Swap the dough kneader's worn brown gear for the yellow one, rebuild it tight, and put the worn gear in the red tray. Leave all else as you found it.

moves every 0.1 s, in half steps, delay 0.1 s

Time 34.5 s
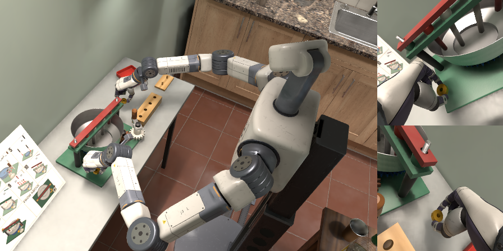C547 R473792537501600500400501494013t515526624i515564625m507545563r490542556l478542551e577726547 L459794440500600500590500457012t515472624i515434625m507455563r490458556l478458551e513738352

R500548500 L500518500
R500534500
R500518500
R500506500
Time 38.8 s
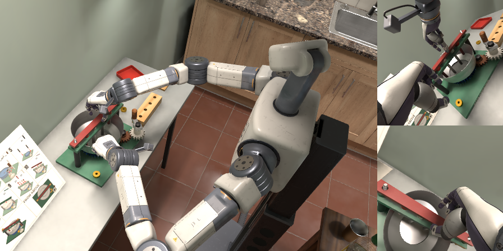C547 R454757480496600502411496544026t515519624i515576626m506544574r490540566l479539560e546713517 L471756435486597521554526420020t515477625i515428626m506457574r490460566l479461560e517717327

R501522503t500505500i500494499r500500499l500500499
R503526503t500502500i499497500r499500500l500501500
R502520501t500506499i500493499m500500499r500500499l500500499
R502512501t500499500i500501500m500500501r500500501l500500501
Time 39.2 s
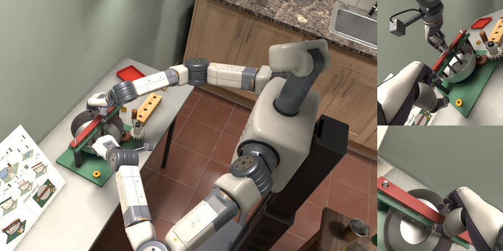C547 R454760480496600502410496544021t515522624i515572625m506544574r490540566l479539559e546715517 L471756435486597521554526420020t515477625i515428626m506457574r490460566l479461560e517717327

Ri500501500m500500501r501500500
Rm500500501r500500501
Rt500504500i500496500r499500500
hold
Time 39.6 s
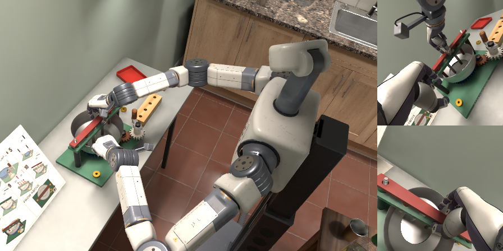C547 R454761480496600502410496544020t515522624i515571625m506543575r490540567l479539560e547716517 L471756435486597521554526420020t515477625i515428626m506457574r490460566l479461560e517717327

Ri500495500
Rt500503500i500496500
Rt500503500i500496500r501500500
Ri500495500
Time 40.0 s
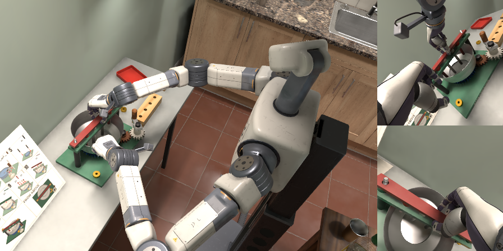C547 R454761480496600502410496544013t515527624i515566625m506543574r490540566l479539560e547716517 L471756435486597521554526420020t515477625i515428626m506457574r490460566l479461560e517717327

Rt500499500i500499500
Rt501507499i501492498m500500498r500500498l500500498
Rt501515496i502485495m500500497r500500497l501500497
Rt502520494i503481493m500500497
R501498498m500500497r500500497l501501497
R501482498t502519494i503481493m500500497r500500497
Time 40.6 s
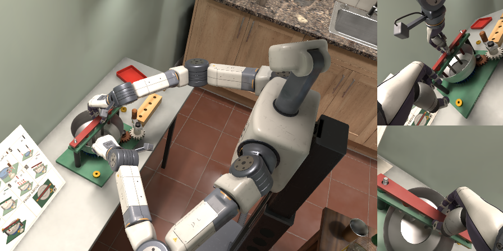C547 R454761480496600502411496544010t515529624i516564625m506543572r490540564l479539557e547716517 L471756435486597521554526420020t515477625i515428626m506457574r490460566l479461560e517717327

R501462498m500500497r500500497l500500498
R500448500m500500497r500500497l500500498
R504442500i502481494m500500497r500500497l500500498e497470512
R517426501500498500500e500464522
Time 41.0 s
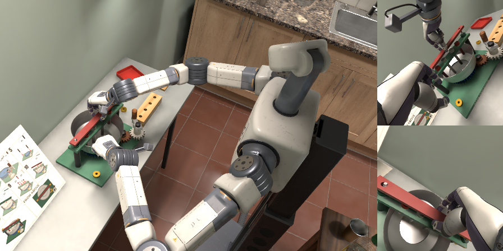C547 R454753480496600502411496544010t515529624i516564625m506544567r491540560l479540554e546712518 L471757435486597521554526420020t515477625i515428626m506457574r490460566l479461560e517717327

R536414502m500500497r500501498l500501498e506464533
R564418502e518474546
R588432506e528484557
R604452510500498500500t501519494m500501498r499501499l500501499e537492563
